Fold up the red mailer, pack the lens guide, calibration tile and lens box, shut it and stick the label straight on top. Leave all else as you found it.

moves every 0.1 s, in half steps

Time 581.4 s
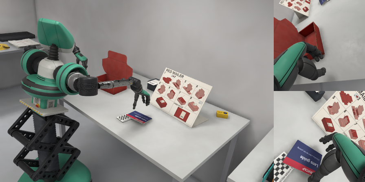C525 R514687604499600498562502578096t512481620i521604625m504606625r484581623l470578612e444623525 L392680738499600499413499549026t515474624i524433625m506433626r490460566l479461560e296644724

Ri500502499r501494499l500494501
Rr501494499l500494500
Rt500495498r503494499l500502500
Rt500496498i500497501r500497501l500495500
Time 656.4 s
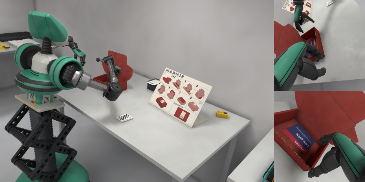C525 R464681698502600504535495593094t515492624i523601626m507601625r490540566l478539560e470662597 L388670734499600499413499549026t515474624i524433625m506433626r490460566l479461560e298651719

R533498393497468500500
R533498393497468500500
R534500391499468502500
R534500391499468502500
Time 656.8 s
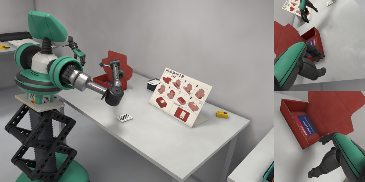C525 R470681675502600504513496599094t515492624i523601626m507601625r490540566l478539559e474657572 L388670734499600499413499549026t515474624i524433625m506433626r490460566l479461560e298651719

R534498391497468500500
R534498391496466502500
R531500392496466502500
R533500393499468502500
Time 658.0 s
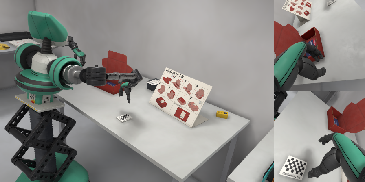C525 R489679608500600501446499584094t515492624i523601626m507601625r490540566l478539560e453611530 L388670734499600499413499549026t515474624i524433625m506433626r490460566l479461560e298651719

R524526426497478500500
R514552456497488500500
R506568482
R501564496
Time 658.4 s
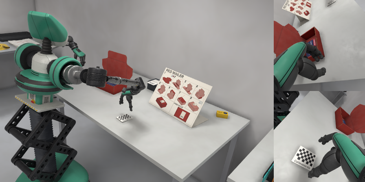C525 R492690601500600501439499580094t515492624i523601626m507601625r490540566l478539560e454612529 L388670734499600499413499549026t515474624i524433625m506433626r490460566l479461560e298651719

R500546500
R498524499
hold
hold
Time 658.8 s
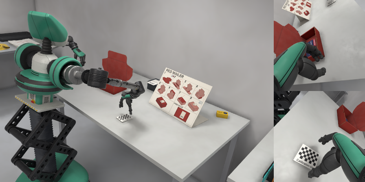C525 R492695600500600500440500580094t515492624i523601626m507601625r490540566l478539560e455614530 L388669734499600499413499549026t515474624i524433625m506433626r490460566l479461560e298651719

hold
R502508501
R502518501
R500532503
R500542503500502500500
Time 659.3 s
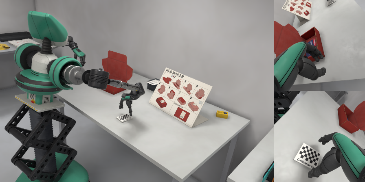C525 R492699601500600500439500580094t515492624i523601626m507601625r490540566l478539560e457616531 L388670734499600499413499549026t515474624i524433625m506433626r490460566l479461560e298651719

R499544504
R500538503
R500524503
R500514500
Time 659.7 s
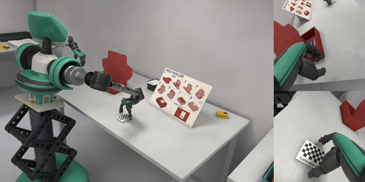C525 R492707601499600500440500580094t515492624i523601626m507601625r490540566l478539560e459619532 L388670734499600499413499549026t515474624i524433625m506433626r490460566l479461560e298651719

hold
R498502499
hold
hold
R500500500
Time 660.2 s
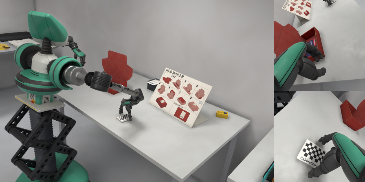C525 R492708601500600500440500580094t515492624i523601626m507601625r490540566l478539560e459619532 L388670734499600499413499549026t515474624i524433625m506433626r490460566l479461560e298651719

R500504500
R500508500
R500510500
R500512500
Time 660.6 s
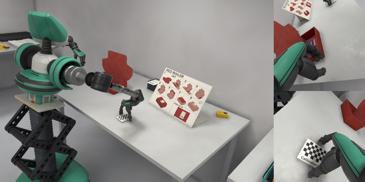C525 R492709601500600500440500580094t515492624i523601626m507601625r490540566l478539560e460620533 L388670734499600499413499549026t515474624i524433625m506433626r490460566l479461560e298651719

R500512500
R500512500
R500508500
Rm499501501
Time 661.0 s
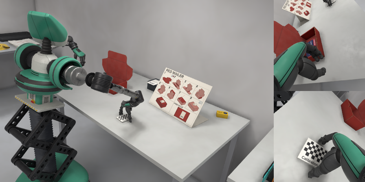C525 R492711602500600501440499580094t515492624i523601626m507601625r490540566l478539560e460621533 L388669734499600499413499549026t515474624i524433625m506433626r490460566l479461560e298651719

R501504498
hold
Rt501501501
hold
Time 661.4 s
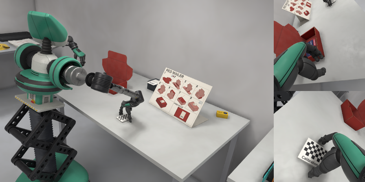C525 R492710601499600501440499580094t515492624i523601626m507601625r490540566l478539560e460621533 L388670734499600499413499549026t515474624i524433625m506433626r490460566l479461560e298651719

hold
Rm499501500
R500500500500500500500t500502500i500498500m499498500
R500498500t500507500i500492500m499492500
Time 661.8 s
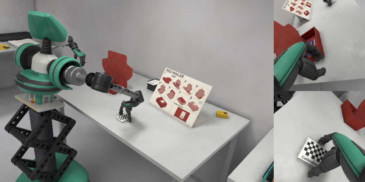C525 R492710601499600501440499580091t515493625i523599626m506600625r490540566l478539560e460621533 L388670734499600499413499549026t515474624i524433625m506433626r490460566l479461560e298651719

R500496500t500511500i500489500m500488500
Rt500511500i500490500m500488500
Rt500511500i500490500m500489500
Rt500504500i500497500m500495500
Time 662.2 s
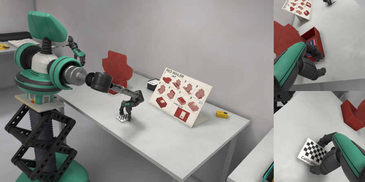C525 R492710601499600501440499580068t515505625i523588626m506587625r490540566l478539560e460620533 L388669734499600499413499549026t515474624i524433625m506433626r490460566l479461560e298651719

Rt499500500i500502500m501500500
Rt500506500i500500499m500498500l501500499
Rt500512500i500496500m500495499r500500497l501500497
Rt501516500i500494500m500493499
Rm500492499r500500497l501500497
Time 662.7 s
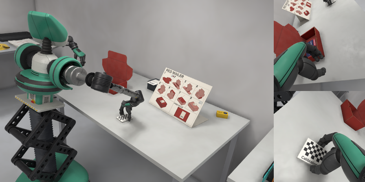C525 R492710601499600501440499580066t515507625i523587625m506587625r490540563l479539557e460620533 L388670734499600499413499549026t515474624i524433625m506433626r490460566l479461560e298651719

Rt501515499i500493500m500491499r500500497l501501497
hold
Rr500500497l500500498
Rr500501497l500500498
hold
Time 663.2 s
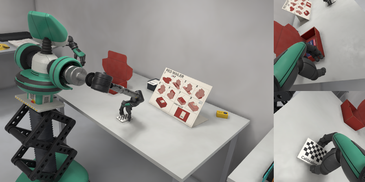C525 R492710601499600501440499580066t516507624i524587625m506587625r490540559l479540553e460620533 L388670734499600499413499549026t515474624i524433625m506433626r490460566l479461560e298651719

hold
R498496499r500501498l500501499
R498492499
R500484500
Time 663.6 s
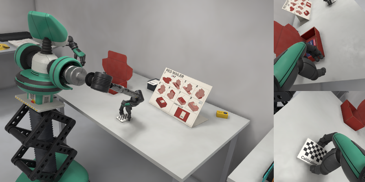C525 R492709601499600501440499580066t516507624i524587625m507587625r490541557l479541552e460620533 L388670734499600499413499549026t515474624i524433625m506433626r490460566l479461560e298651719

R500474500r499501499l500501499
R500452500
R500428500
R500406500
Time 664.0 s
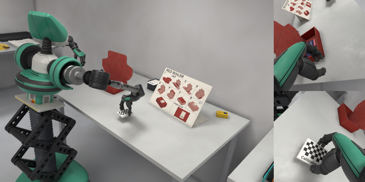C525 R492698601500600501440499580066t516507624i524587625m507587625r490542556l478542551e457616531 L388670734499600499413499549026t515474624i524433625m506433626r490460566l479461560e298651719

R498400506500502500500
R492420531500510500500
R485450558499520502500
R481478585499528502500
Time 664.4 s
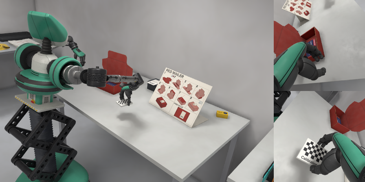C525 R490683610500600500448500586066t516507624i524587625m507587625r490542556l478542551e454612530 L388669734499600499413499549026t515474624i524433625m506433626r490460566l479461560e298651719

R476494601500534500500
R472502608500536500500
R472502608500536500500
R473502609500536500500
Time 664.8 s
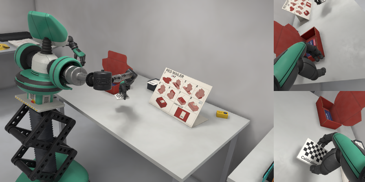C525 R485684632499600499472501596065t516507624i524587625m507587625r490542556l478542551e461618534 L388670734499600499413499549026t515474624i524433625m506433626r490460566l479461560e298651719

R473502609501536498500
R473502609503536500500
R475502610503538500500
R474502612501538498500
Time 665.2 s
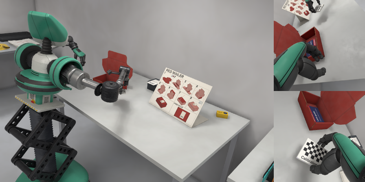C525 R480685655499600500498500600065t516507624i524587625m507587625r490542556l478542551e470638546 L388669734499600499413499549026t515474624i524433625m506433626r490460566l479461560e298651719

R474500612501538498500
R474500612501536498500
R472502611500536497500
R471502609500536497500
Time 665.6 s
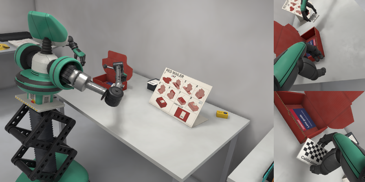C525 R475685678499600500524501597065t516507624i524587625m507587625r490542556l478542551e473657569 L388670734499600499413499549026t515474624i524433625m506433626r490460566l479461560e298651719

R472502611500536497500
R472502611500536497500
R471502609501536498500
R471502609501536498500
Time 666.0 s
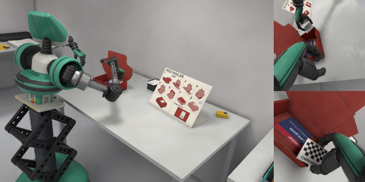C525 R469686701499600500549501587065t516507624i524587625m507587625r490542556l478542551e470663596 L388670734499600499413499549026t515474624i524433625m506433626r490460566l479461560e299651719

R473502606500536497500
R477502587500528497500
R483502562501520496500
R492502531
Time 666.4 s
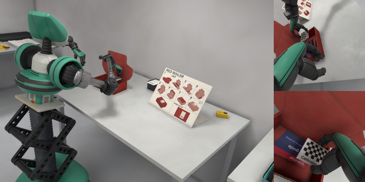C525 R466686717500600500564500577065t516507624i524587625m507587625r490542556l478542551e463662616 L388670735499600499413499549026t515474624i524433625m506433626r490460566l479461560e298651719

R496500509501504498500
hold
hold
R498506499
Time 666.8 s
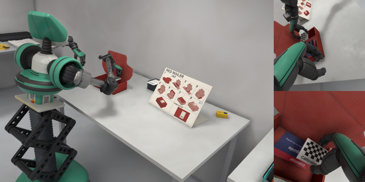C525 R465686718500600500565500576065t516507624i524587625m507587625r490542556l478542551e462662618 L388670734499600499413499549026t515474624i524433625m506433626r490460566l479461560e298651719

R498516496
R496534495
R498548496
R498556499
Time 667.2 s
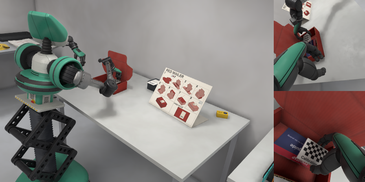C525 R465694717500600500565500576065t516507624i524587625m507587625r490542556l478542551e461665616 L388670734499600499413499549026t515474624i524433625m506433626r490460566l479461560e298651719

R500556500
R500548500e497512490
R498540499
R500528500
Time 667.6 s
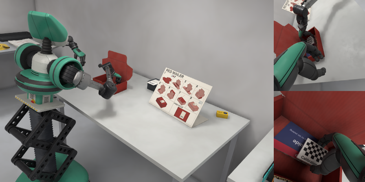C525 R465705717500600500565500576065t516507624i524587625m507587625r490542556l478542551e460668614 L388670734499600499413499549026t515474624i524433625m506433626r490460566l479461560e298651719

R500518500
R500506500
hold
R498498499
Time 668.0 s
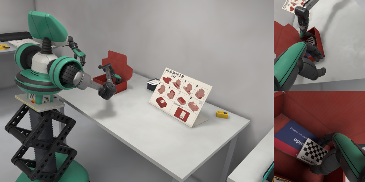C525 R465706717500600500565500576065t516507624i524587625m507587625r490542556l478542551e460669614 L388670734499600499413499549026t515474624i524433625m506433626r490460566l479461560e298651719

hold
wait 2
R500500500
R500504500
R500508500
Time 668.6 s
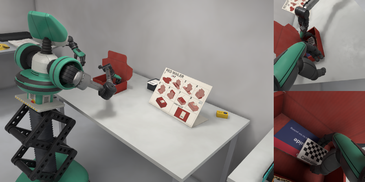C525 R465707717500600500565500576065t516507624i524587625m507587625r490542556l478542551e459669614 L388670734499600499413499549026t515474624i524433625m506433626r490460566l479461560e298651719

R500508500
R500508500
R500498500
hold
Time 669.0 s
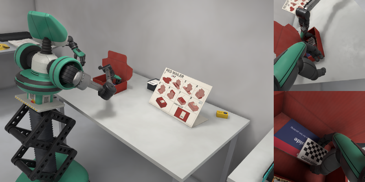C525 R465708717501600500565499576065t516506624i524587625m507587625r490542556l478542551e459670614 L388669734499600499413499549026t515474624i524433625m506433626r490460566l479461560e298651719

R500498500
hold
hold
hold
Rt501512500i499495500m499493499r500501500
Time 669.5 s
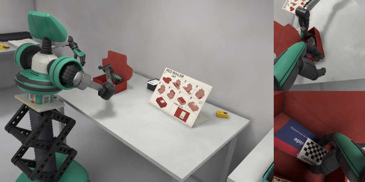C525 R465708717500600500565500576066t516506624i524587625m507587625r490542556l478542551e459670614 L388670734499600499413499549026t515474624i524433625m506433626r490460566l479461560e298651719

R498500499t500505500i500498500m500497500
Rt500499500i500501500m500501500r500499500
Rt500499500i500501500r500499500
Rt500498500i500502500m500502500
Rt500498500i500502500m500502500
Rt500495500i500505500m500505500r500500501l500500501
